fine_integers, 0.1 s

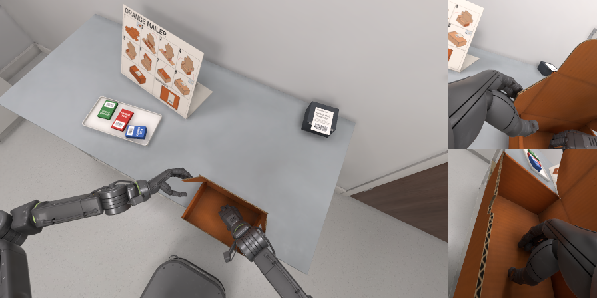R 492 -16 14, 0 0 -100, 49 87 0, 36, tips 12 16 104, 17 64 105, 4 67 105, -10 69 103, -23 70 92. L 513 148 168, 21 -86 -47, -97 -24 0, 41, tips 13 -13 104, 18 -67 105, 3 -67 106, -11 -67 102, -23 -68 92. Base. Camera 419 -19 851, 35 16 -92, 47 -88 2
49188,-1612,1447,7982,30349,53,3650,1198,1616,10375,1743,6355,10489,372,6697,10478,-1013,6874,10260,-2316,7015,9201,51279,14763,16772,17716,-13978,10683,4134,1262,-1331,10446,1751,-6730,10531,320,-6721,10573,-1079,-6684,10187,-2315,-6782,9156,0,0,0

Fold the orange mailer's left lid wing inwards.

49119,-1879,332,8104,30383,-83,4291,1239,1202,10419,1800,6640,10514,343,6701,10465,-1011,6891,10262,-2310,7014,9202,49679,11887,16755,17675,-13500,11246,3979,1268,-1335,10447,1767,-6539,10525,341,-6541,10555,-998,-6570,10273,-2279,-6799,9163,-10,3,-1
